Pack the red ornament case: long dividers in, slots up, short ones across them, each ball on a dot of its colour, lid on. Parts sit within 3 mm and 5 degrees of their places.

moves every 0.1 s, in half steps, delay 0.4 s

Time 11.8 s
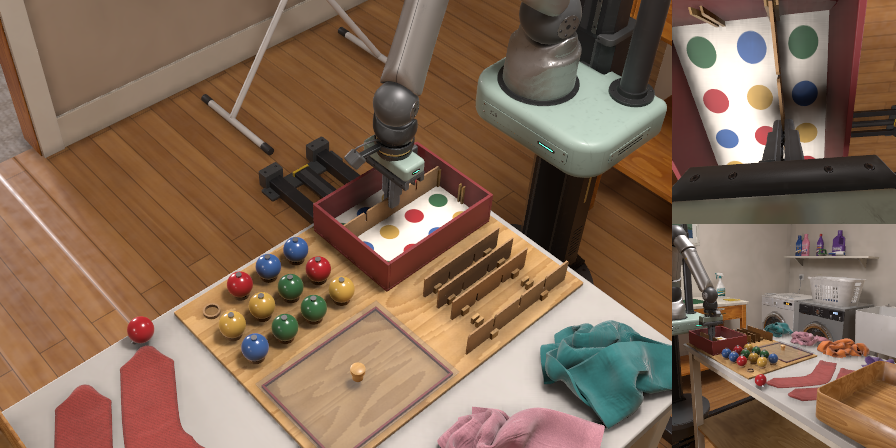C546 R520808565500600500434500575016e550678612

R500484500
R501466498
R510446489
R523436474
R543456451
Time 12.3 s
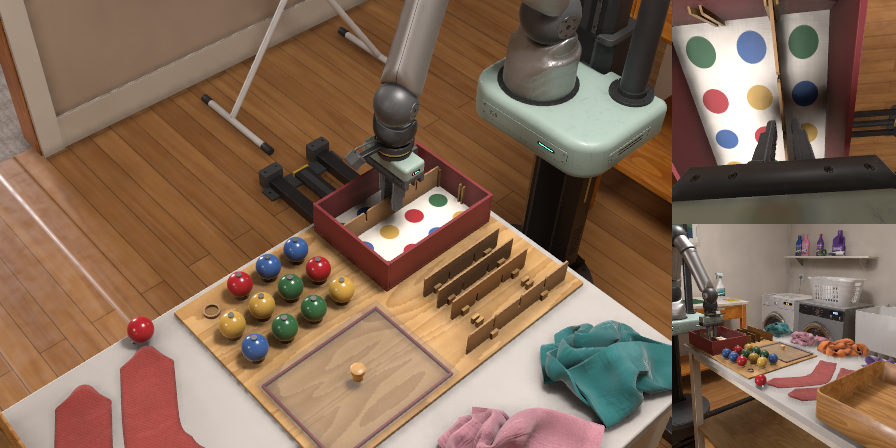C546 R520808565500600500434500575018e551677613

R563488430
R571504418
R570504420
R570502420
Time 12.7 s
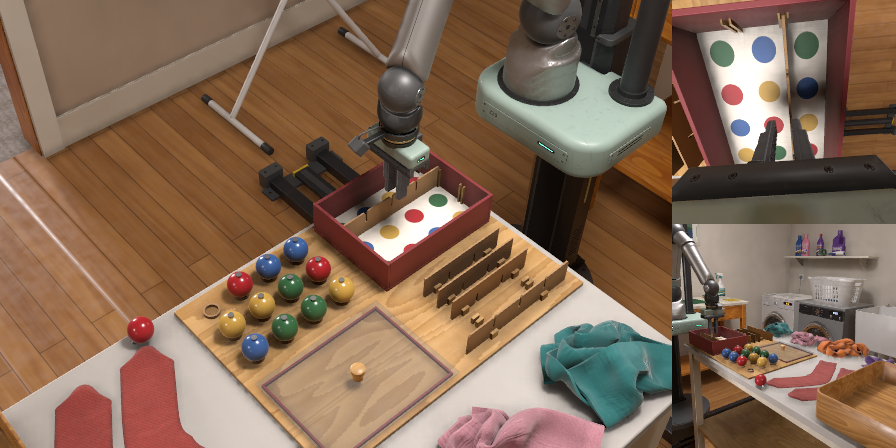C546 R524796561500600500434500575018e558673615

R572504420
R573504419
R571504418
R570504420
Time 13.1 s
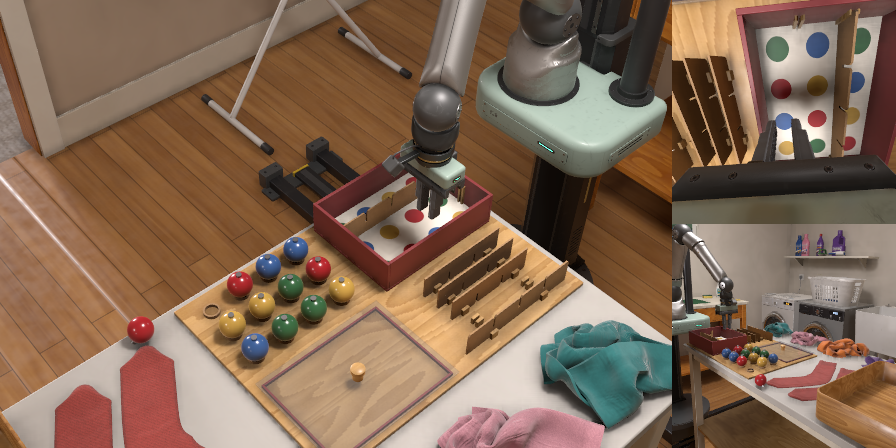C546 R539796544500600500434500575018e562675604

R570504422
R566502425e516528451
R561502429
R546504448
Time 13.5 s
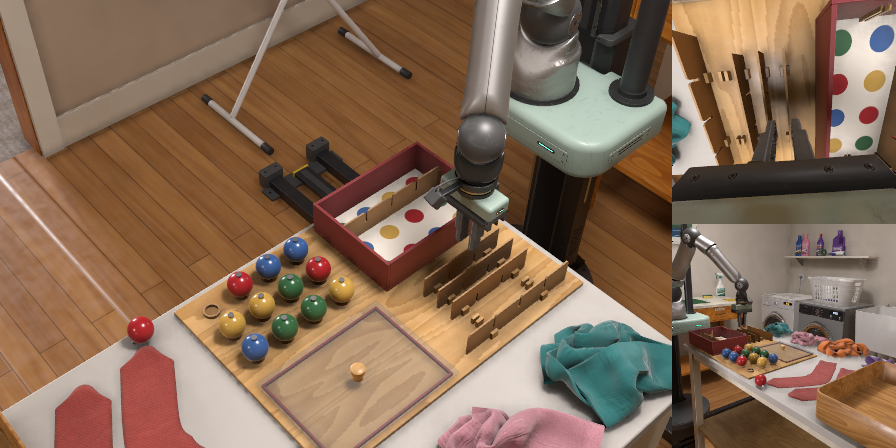C546 R555797526500600500434500575018e567680592

R529502468
R513500485
R504500495
hold
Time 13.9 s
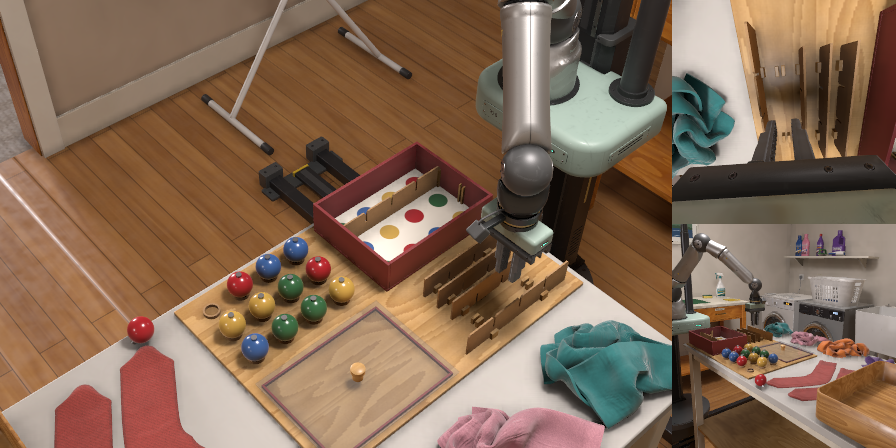C546 R570797510500600500434500575018e571686582

hold
R500510500
R500522500
R500538500
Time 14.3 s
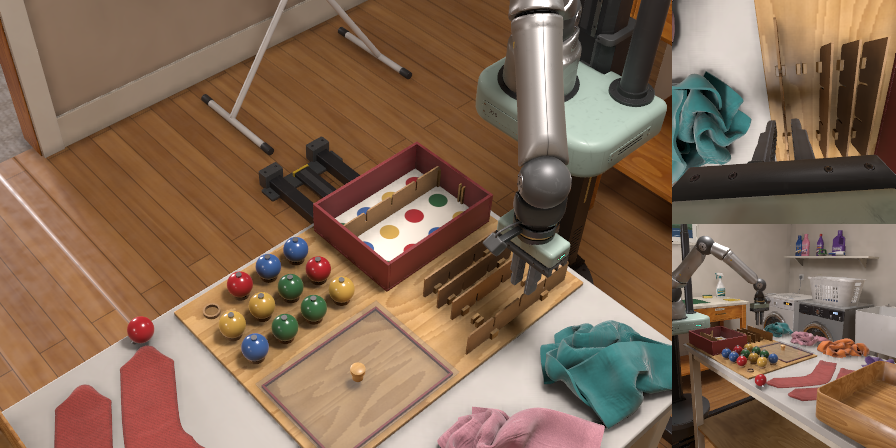C546 R572797506500600500434500575018e572687581

R499548502
R499544502
R498528499
R500512500
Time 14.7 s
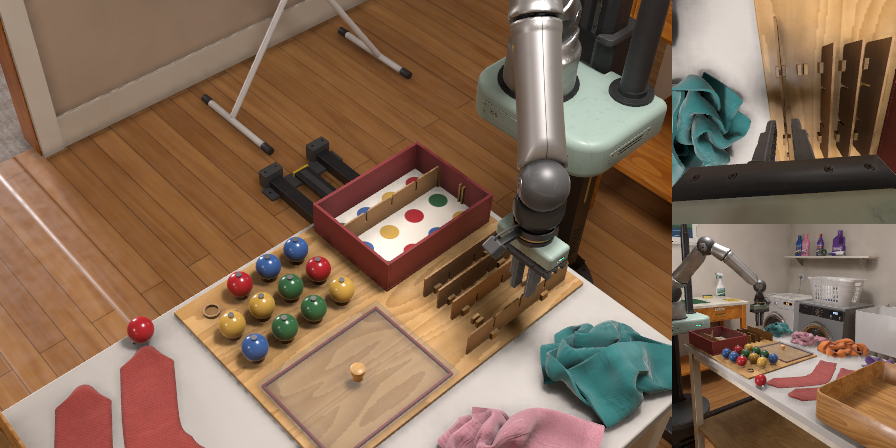C546 R572801506500600500434500575018e571689579

hold
hold
R500500500
R500500500500500500482
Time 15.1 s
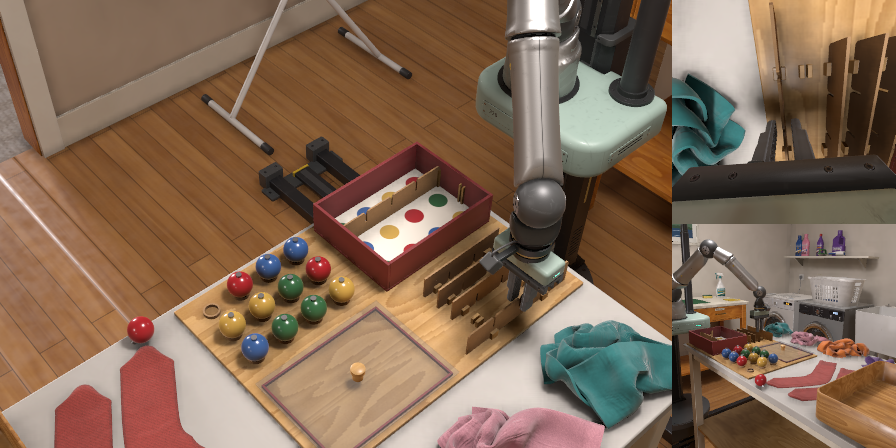C546 R572809507500600500434500575018e571692576

hold
R500500500
hold
R500498500
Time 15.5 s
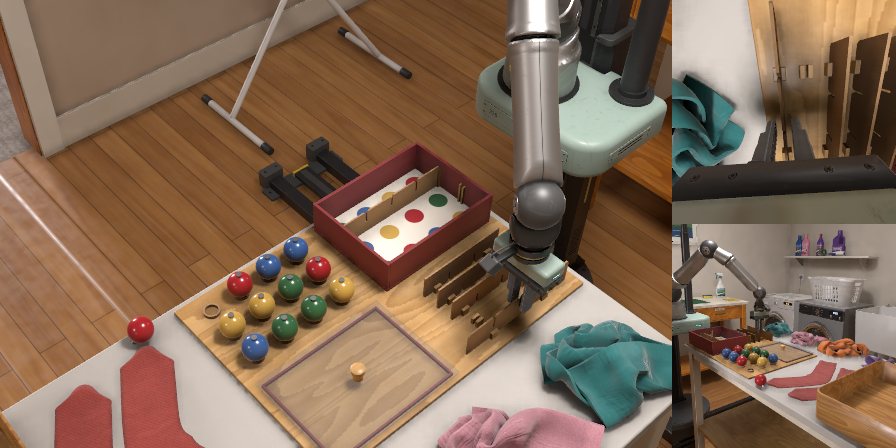C546 R572809507500600500434500575003e571692576

R500486500
R500470500
R500444500
R497424501
R486418517
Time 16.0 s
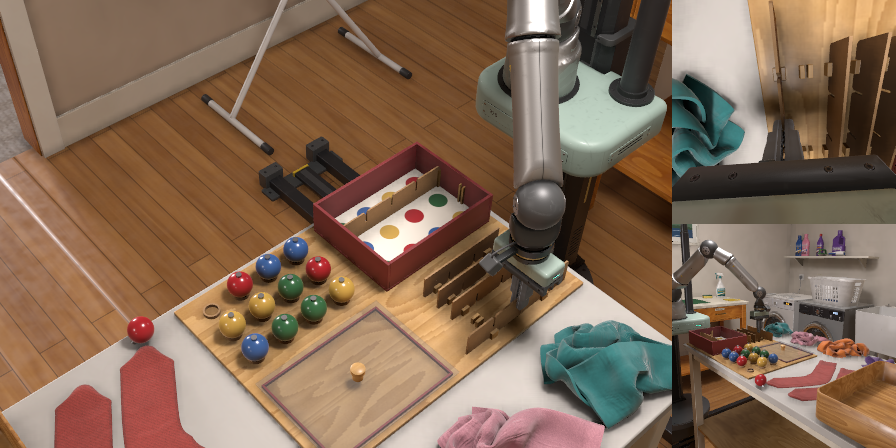C546 R572808507500600500434500575002e571692577

R471428532
R454456552503500499500
R440484569
R433498577503500499500
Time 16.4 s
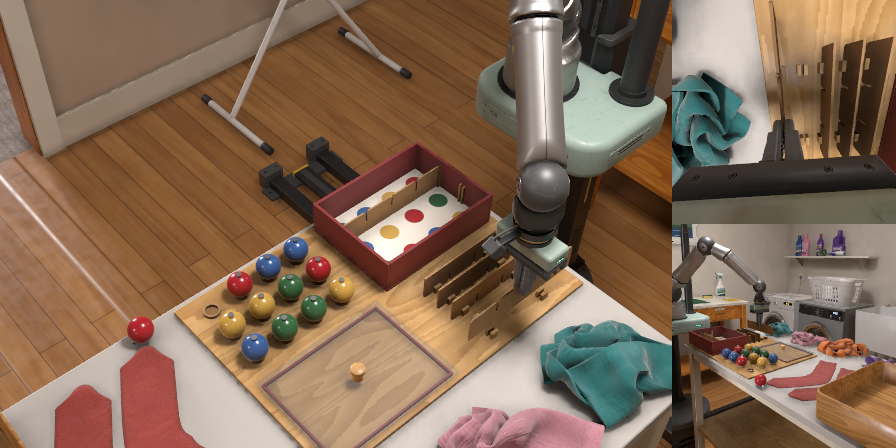C546 R572795507500600500434500575002e572684584

R431498576501500498500
R431498576501500498500e477482551
R433496577503500499500e480484550
R433496577503500499500
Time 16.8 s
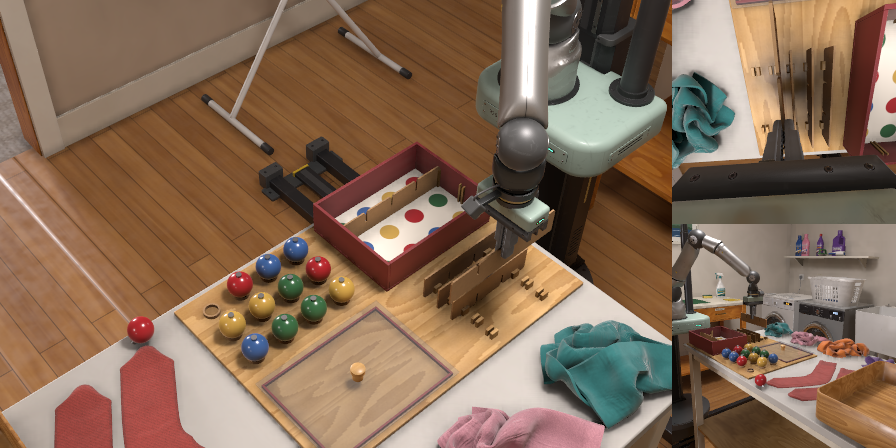C546 R560787520501600501434500575002e569677596

R434498575503500499500
R437498572503500499500
R445500564
R463510543
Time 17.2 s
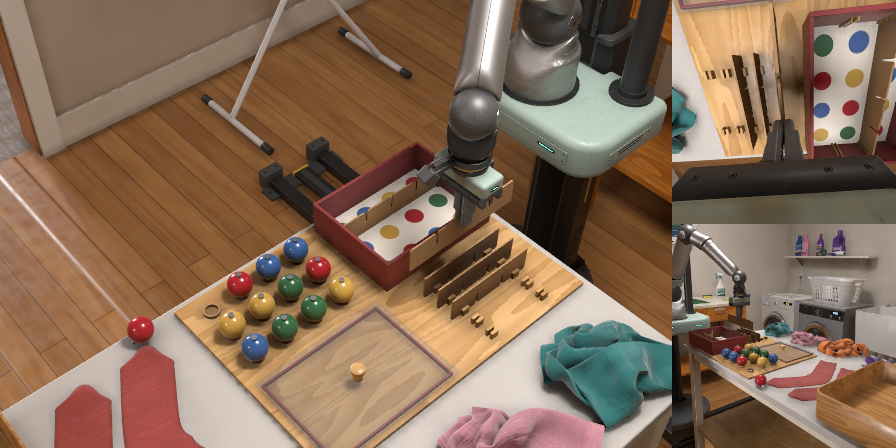C546 R545786537502600501433500575002e565673607

R481518521
R491514508
hold
R500500500
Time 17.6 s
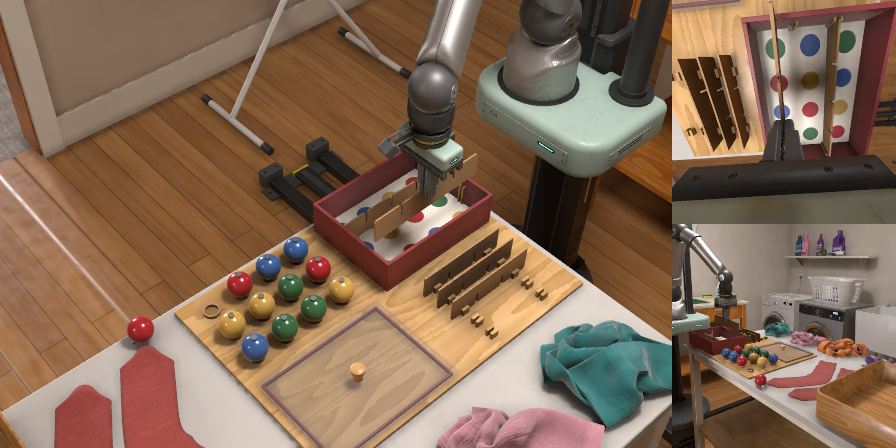C546 R532787553503600502433500575002e563671614

R500500500501500498500
hold
hold
R501510498
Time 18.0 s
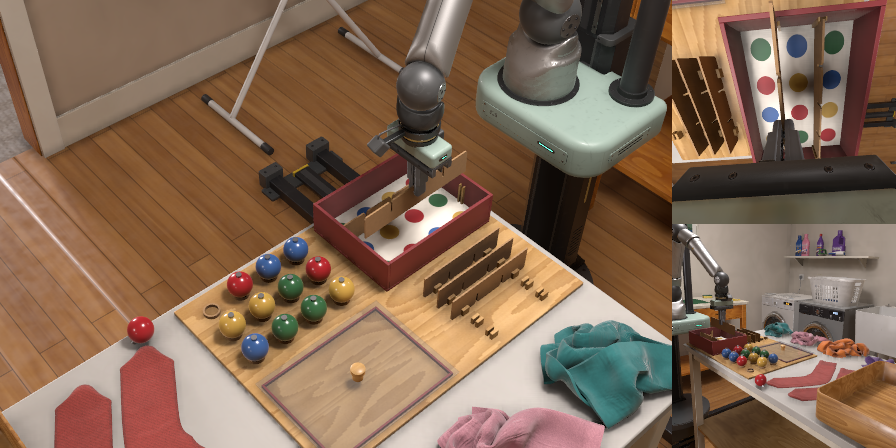C546 R531789554503600503433500575002e562672613

R499518497499500502500
R497516497
R497512497
R499514497497500503500
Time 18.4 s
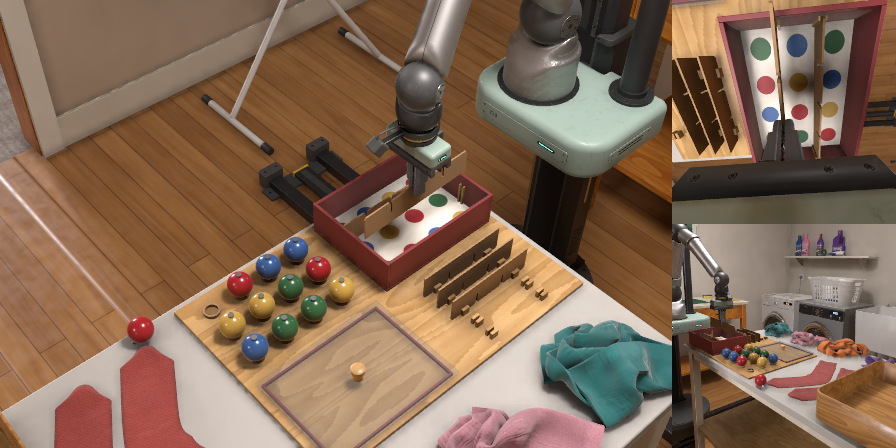C546 R531789554503600503433500575002e561672613

R502520501494500506500
R502530501
R499538502
R499544502
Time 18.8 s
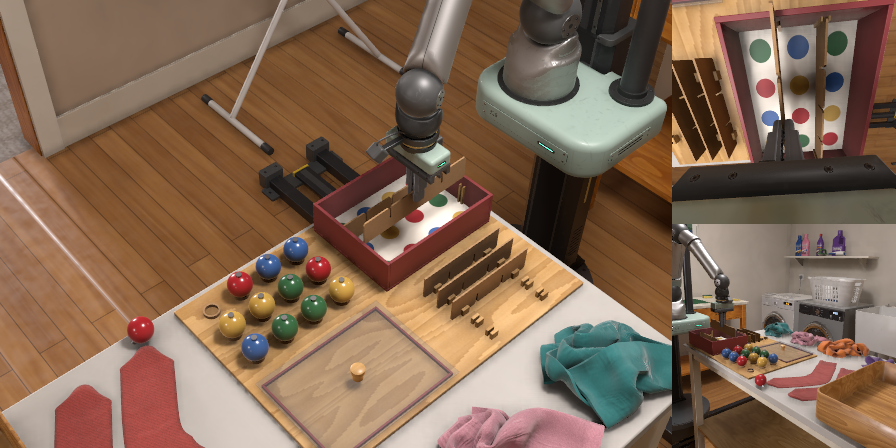C546 R530792553503600502434500575002e560673611

R502544501
R500540500
R500530500
R500516500
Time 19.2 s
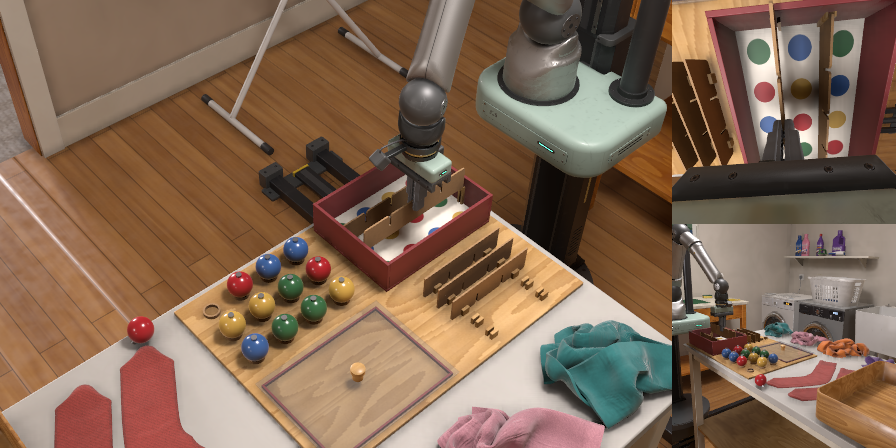C546 R530800553500600500434500575002e558676608

hold
R500502500
hold
R500502500500500500516
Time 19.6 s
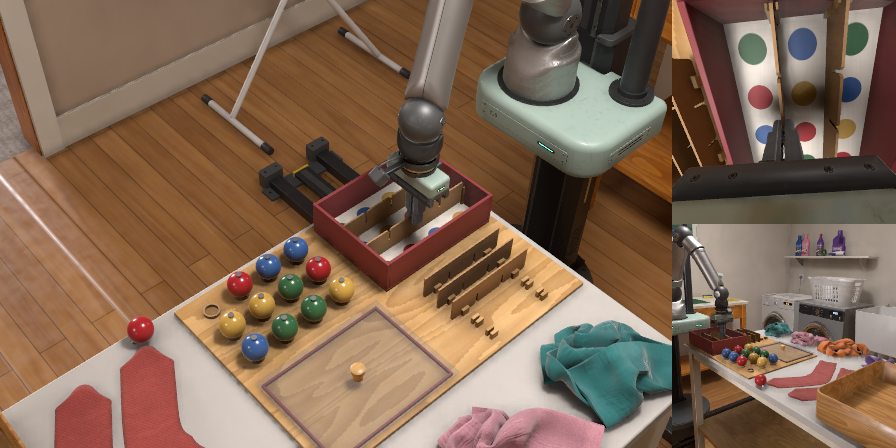C546 R530807553500600500434500575002e555678605

hold
hold
hold
R500498500
R500486500
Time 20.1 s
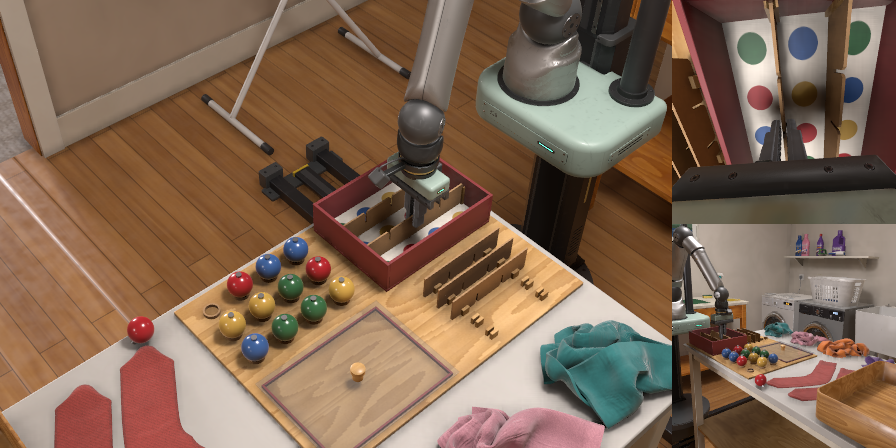C546 R530808553500600500434500575018e555679605

R503468499
R512448489
R524438476
R548460457
R568492438
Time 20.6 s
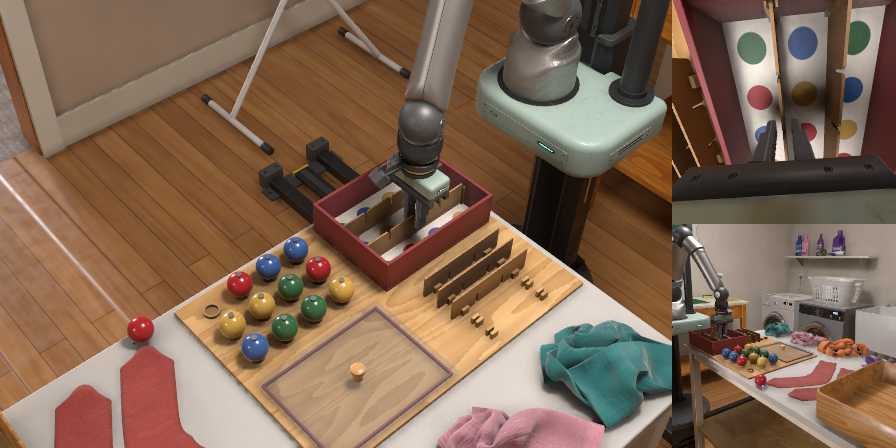C546 R530805553500600500434500575018e557677607

R573508431
R567510438
R548506455
R532504473
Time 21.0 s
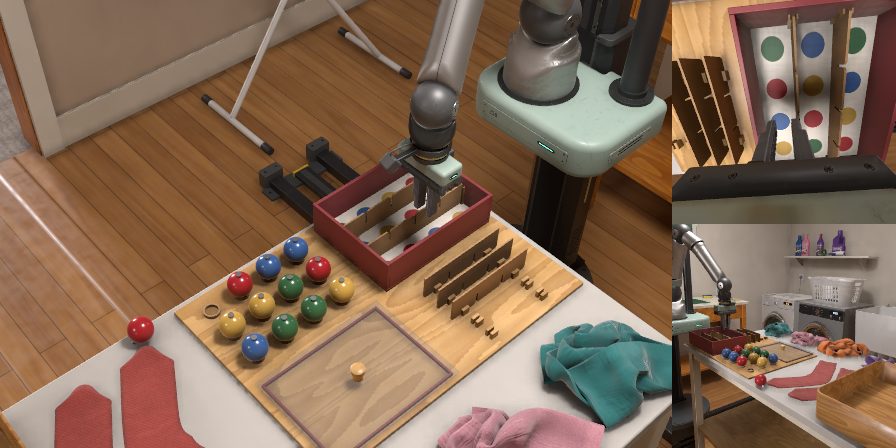C546 R538796546500600500434500575018e563674605

R514500488e497504495
hold
hold
hold
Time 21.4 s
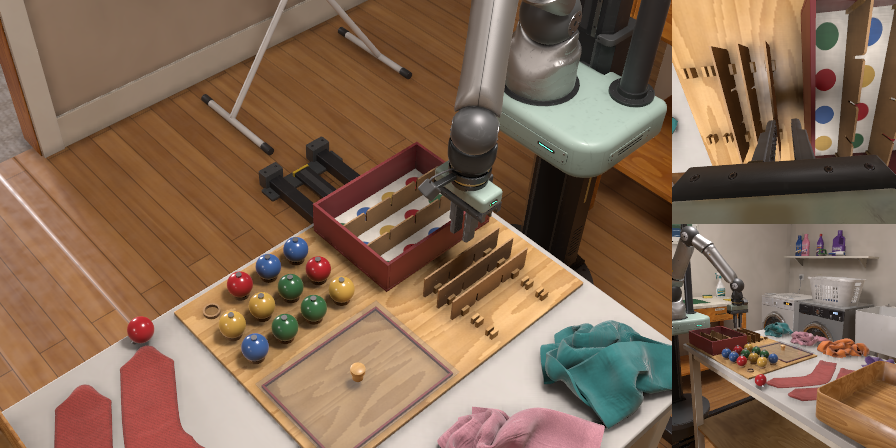C546 R551797534500600500434500575018e566677598

R500512500
R500524500
R500538500
R500546500
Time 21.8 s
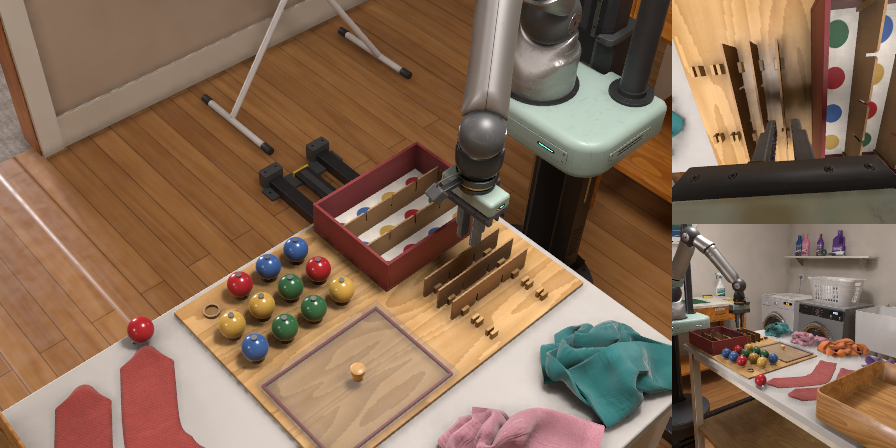C546 R552797533500600500434500575018e566677598

R500542500
R500528500
R500514500
hold
